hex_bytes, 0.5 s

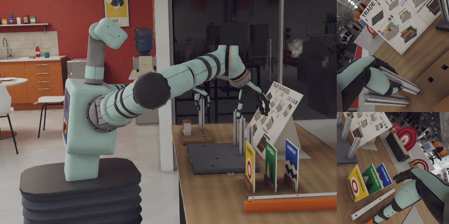R 246 278 1295, 0 100 0, 88 0 47, 81, tips 13 -10 103, 18 89 104, 3 90 105. L 155 416 2117, 0 100 0, -100 0 -3, 15, tips 13 -26 104, 18 -54 105, 3 -54 105. Base. Camera 1413, -1 20 98, 100 3 0

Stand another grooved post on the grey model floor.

7FD7FC800800800800000800800800800800800800800800C4B82A706813810800FEC800800800800800800800800800800800800
